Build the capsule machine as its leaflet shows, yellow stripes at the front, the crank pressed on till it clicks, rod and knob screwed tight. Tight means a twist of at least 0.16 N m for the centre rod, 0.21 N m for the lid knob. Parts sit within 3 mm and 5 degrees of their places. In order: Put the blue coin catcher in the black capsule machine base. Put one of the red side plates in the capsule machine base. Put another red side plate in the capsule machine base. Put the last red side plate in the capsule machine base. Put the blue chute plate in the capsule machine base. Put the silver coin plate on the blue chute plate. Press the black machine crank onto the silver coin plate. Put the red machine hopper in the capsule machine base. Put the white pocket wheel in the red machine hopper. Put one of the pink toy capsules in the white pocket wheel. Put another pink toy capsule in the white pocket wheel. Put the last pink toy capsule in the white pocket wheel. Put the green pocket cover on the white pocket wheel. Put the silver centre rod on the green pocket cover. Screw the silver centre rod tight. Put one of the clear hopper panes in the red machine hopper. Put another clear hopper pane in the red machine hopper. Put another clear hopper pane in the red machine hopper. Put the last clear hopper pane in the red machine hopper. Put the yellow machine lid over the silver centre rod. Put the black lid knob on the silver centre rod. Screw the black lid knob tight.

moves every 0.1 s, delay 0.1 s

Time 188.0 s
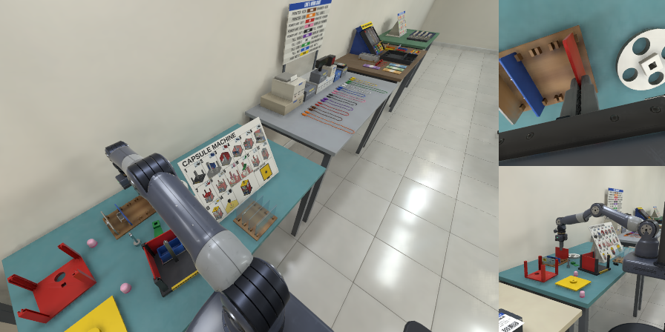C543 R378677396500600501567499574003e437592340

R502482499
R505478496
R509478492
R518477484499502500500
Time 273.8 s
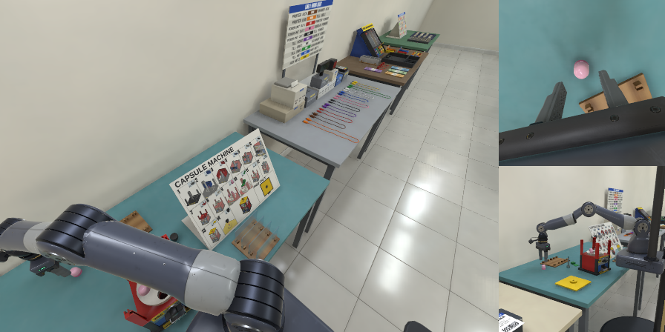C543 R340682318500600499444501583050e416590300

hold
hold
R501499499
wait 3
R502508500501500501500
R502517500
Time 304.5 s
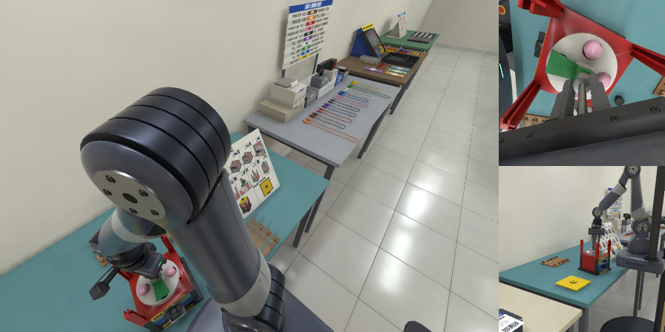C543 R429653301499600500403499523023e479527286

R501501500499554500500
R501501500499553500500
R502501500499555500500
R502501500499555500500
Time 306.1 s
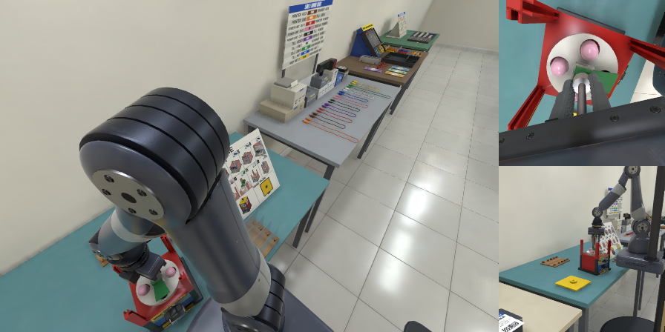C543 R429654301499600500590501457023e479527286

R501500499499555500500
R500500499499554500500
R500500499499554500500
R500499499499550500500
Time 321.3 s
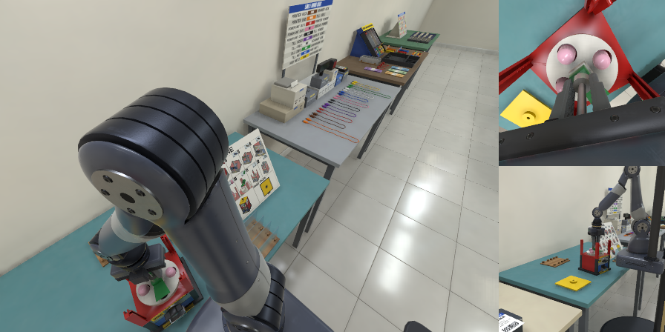C543 R429654301499600500596501529023e479527286

R501500498499555500500
R501500498499554501500
R501500499499555501500
R500500499499555501500
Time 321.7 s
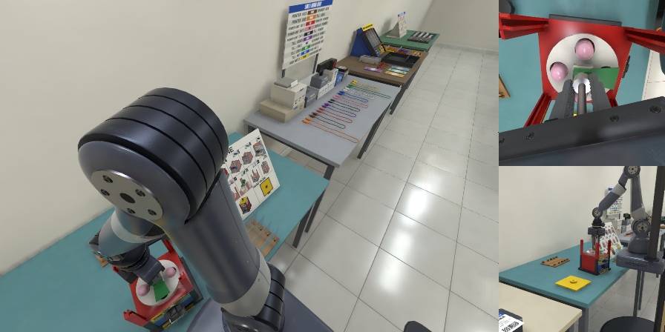C543 R429654301499600500579501438023e479528286

R500500499499554500500
R500500499499555500500
R500500499499550501500
R500500499499529501500
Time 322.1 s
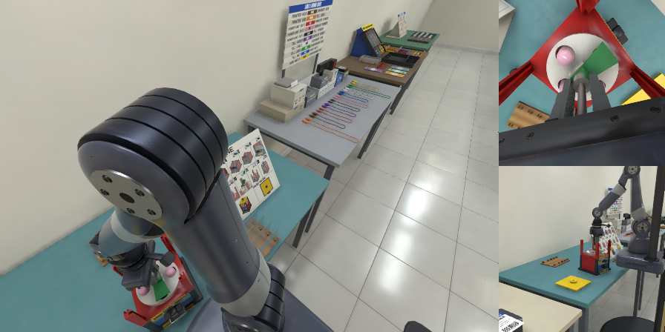C543 R429654301499600500509500400023e478528286

R500500499499510500500
hold
hold
R500500499500500500514
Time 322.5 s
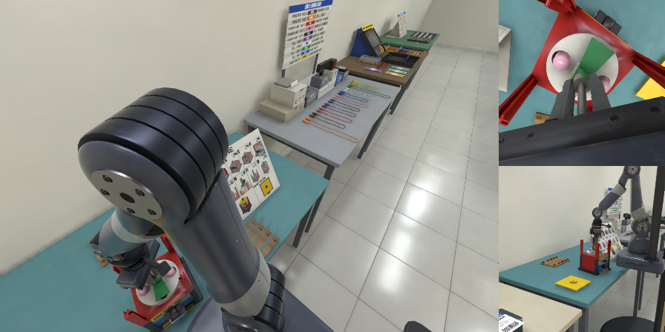C543 R429654301499600500491500400023e478528286

R500500499500500500511
R500499500
hold
R501499501499494501500
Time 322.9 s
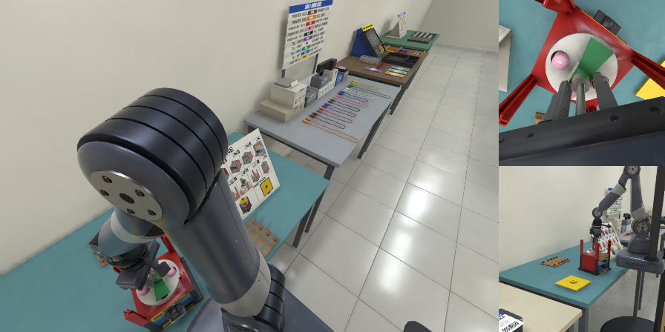C543 R429654301499600500491500400034e478528286

R501500500500474501500
R500500500500455500500
R500500500500447500500
R501500501500445500500
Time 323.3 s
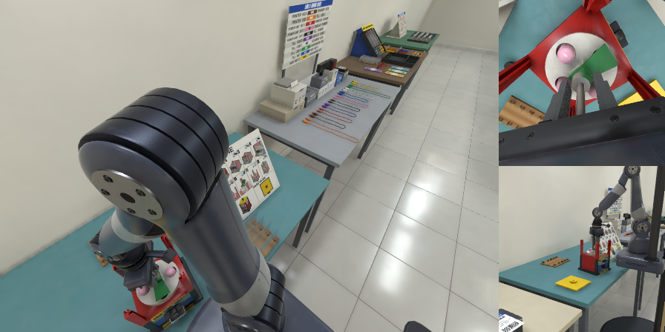C543 R429654301499600499537500407034e479527287

R501500501501445500500
R500499500501445500500
R501499500500445500500
R501500500500445500500
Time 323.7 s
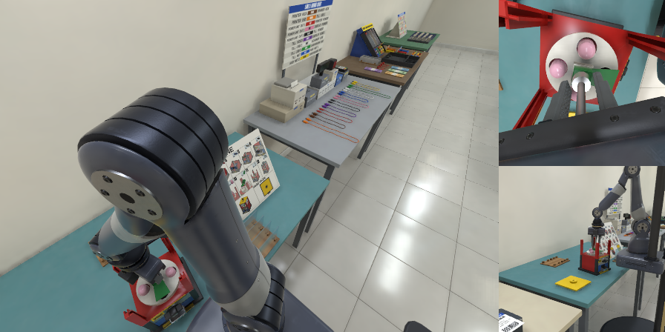C543 R429654301499600500594501466034e479527286

R501500500500445500500
R500500500500444500500
R500500501500446500500
R501500501500446500500
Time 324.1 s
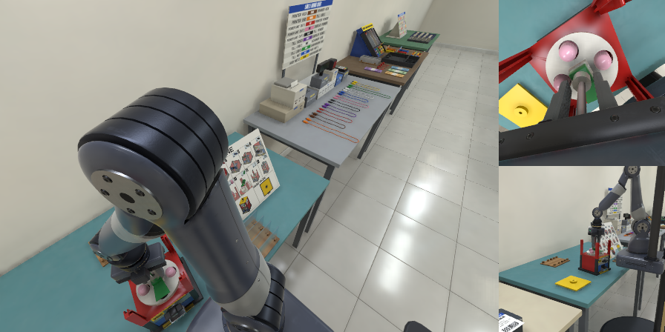C543 R429654301499600500588501548034e478527287

R501499500500446500500
R501499500500445501500
R500500500501444501500
R501500501501445500500
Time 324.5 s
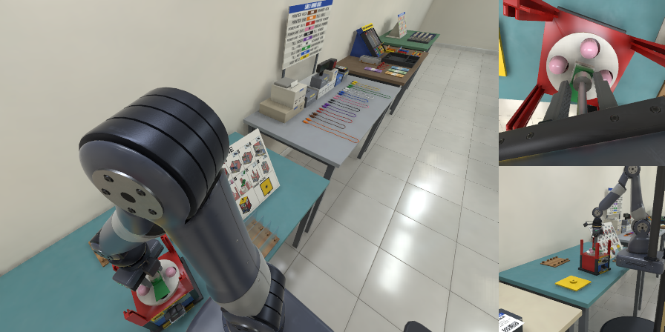C543 R429654301498600499524501597034e479527287

R501500500500445500500
R500499500500445500500
R501500500501445500500
R501500501501445500500
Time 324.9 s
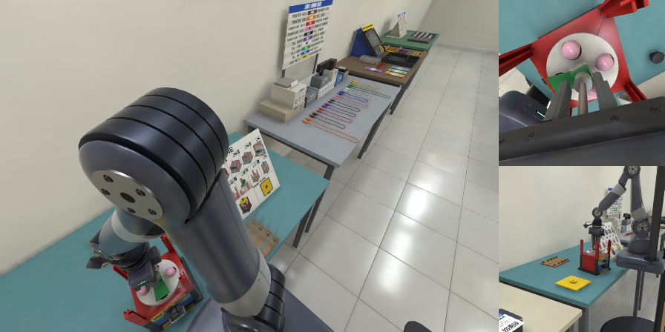C543 R429654301499600499444500583034e479527287

R501500501500445500500
R500499500500446500500
R500499500500446500500
R501500500501446501500
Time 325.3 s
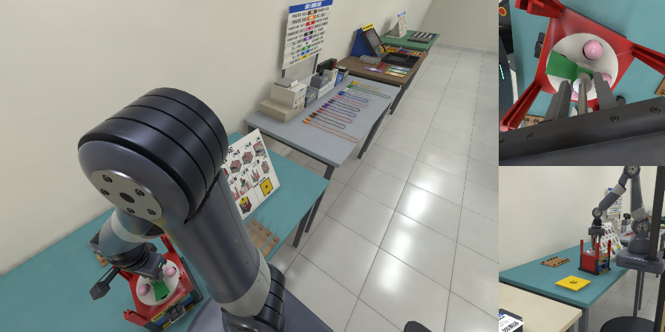C543 R429654301499600499401499514034e478528287

R501500501501445501500
R501499500500445500500
R500499500500444500500
R500500501500451500500
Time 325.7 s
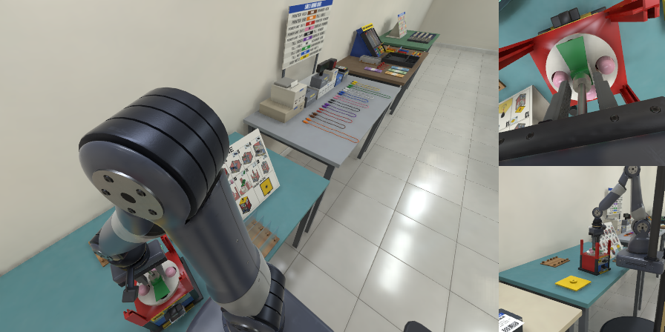C543 R429654301499600499424499436034e479527287

R501500501500471500500
hold
hold
R500500500500500500483
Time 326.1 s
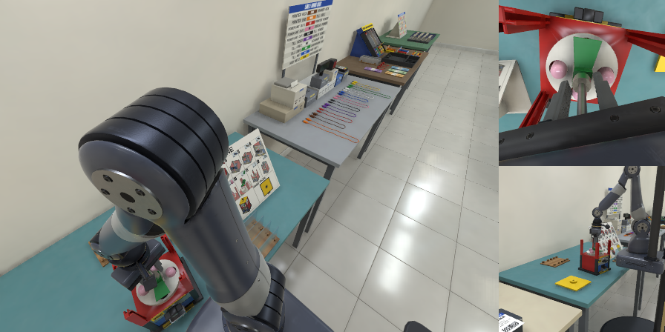C543 R429654301499600499452499413034e479527287

hold
hold
hold
R501499500500506501500
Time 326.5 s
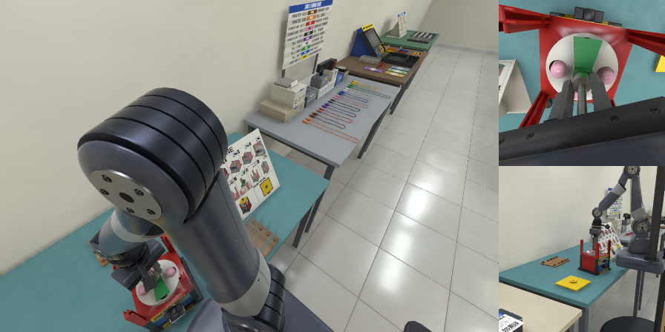C543 R429654301499600500452499412025e478528287

R501500500500526500500
R501500500500545500490
R501500500499553500500
R501500500499555500500
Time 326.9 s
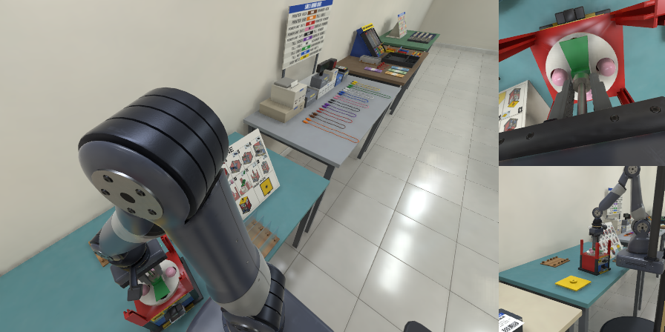C543 R429654301499600500417499444025e479527287

R501500500499554500500
R501500500499554500500
R501500500499555500500
R501500500499555500500
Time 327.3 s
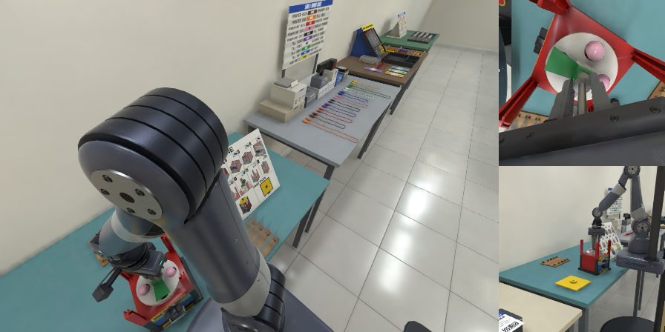C543 R429654301499600500403499524025e479528287

R501500500500554500500
R501500500500555500500
R501500500499555500500
R501500500499556500500
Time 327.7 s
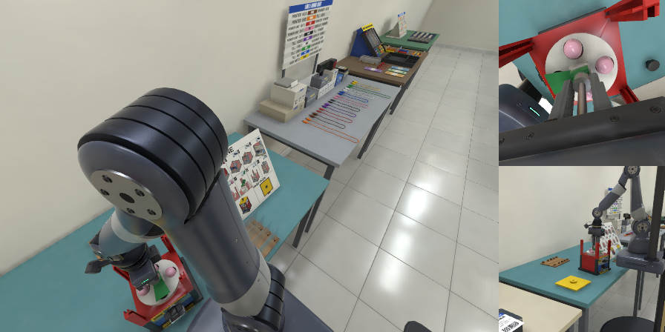C543 R429654301499600500443499582025e478528286

R501500500499554500500
R501500499499555500500
R501500499499555500500
R501500499499556500500
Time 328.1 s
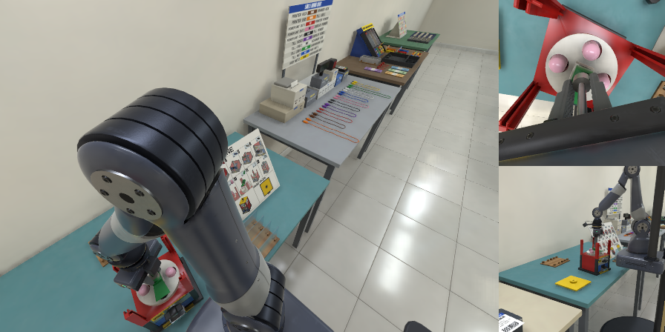C543 R429654301499600500534500594025e478528286

R501500499499555500500
R501500499499554501500
R501500499499555501500
R501500499498555501500
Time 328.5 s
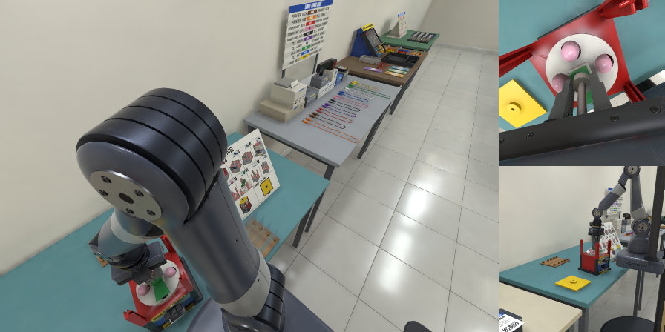C543 R429654301499600501593501538025e478528286

R501499499498555501500
R501499499499555500500
R501499499499555500500
R501499499499554500500
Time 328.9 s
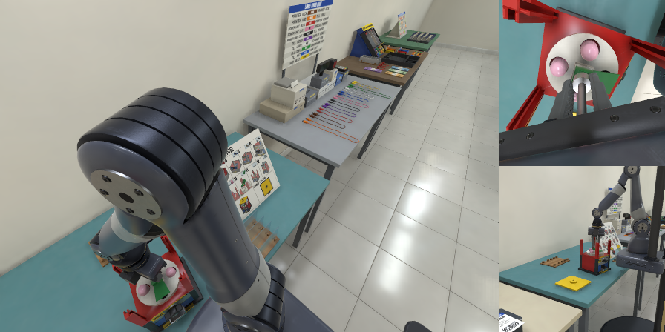C543 R429654301499600500590501457025e478528286

R501499499499555500500
R501500499499555500500
R501499499499555500500
R501499499499549500500
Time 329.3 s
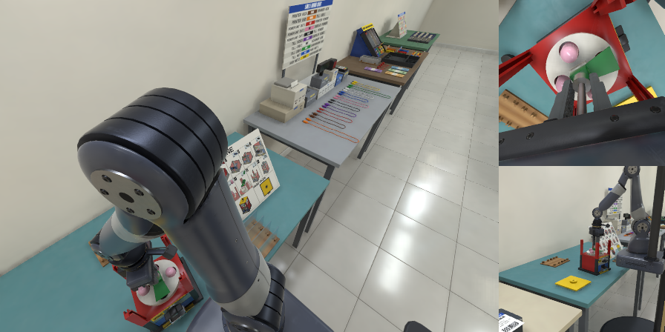C543 R429654301499600500537500407025e478528287

R501499499499530500500
hold
hold
R501499499500500500514
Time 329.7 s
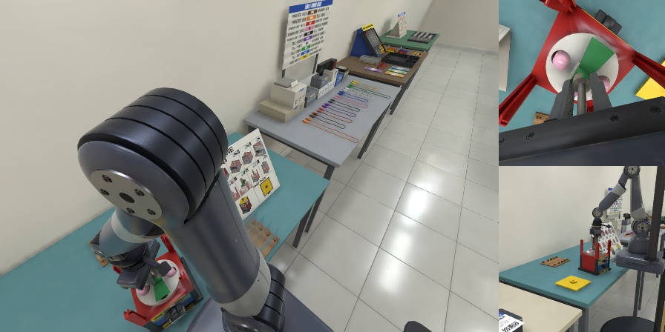C543 R429654301499600500492500400025e478528286

R501499499500500500509
R500499500
R500500501
hold
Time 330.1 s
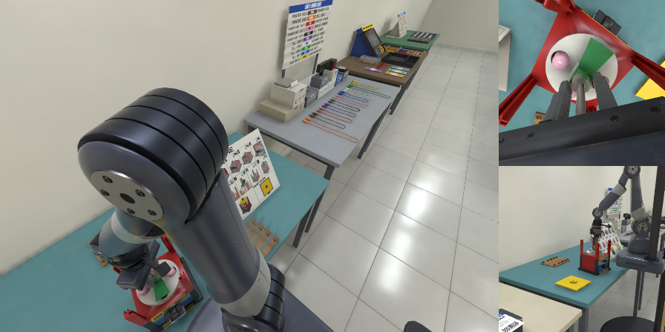C543 R429654301499600500491500400034e479527286

R500500500499486500500
R500500500500463500500
R501499501500449500500
R501499500500447500500
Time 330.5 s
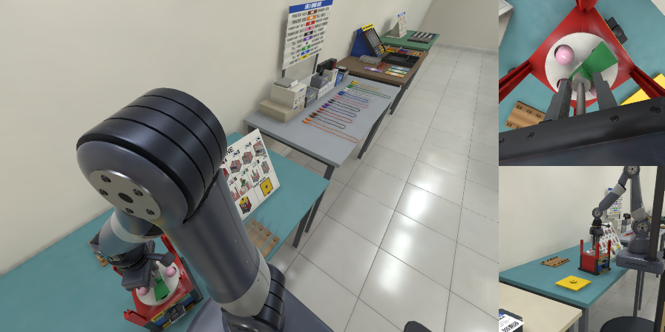C543 R429654301499600500518500402034e478528287

R500500500500447501500
R501500500500446501500
R501500501501446500500
R501499501501445500500
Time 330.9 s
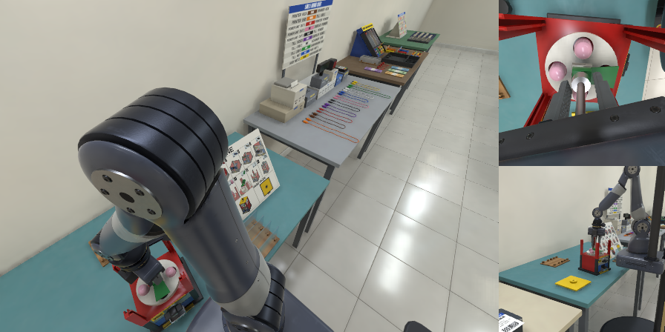C543 R429654301498600499584501446034e478528287

R500499500500446500500
R501500500500446500500
R501500500500446500500
R501500500500446500500
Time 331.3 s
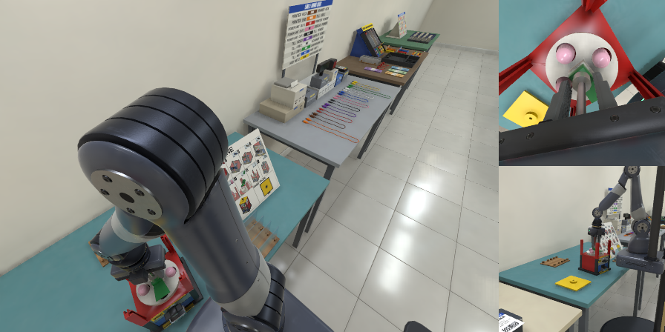C543 R429654301499600500593501536034e478528287

R500500501501446500500
R500500501501446500500
R501499500500446500500
R501499500500446500500
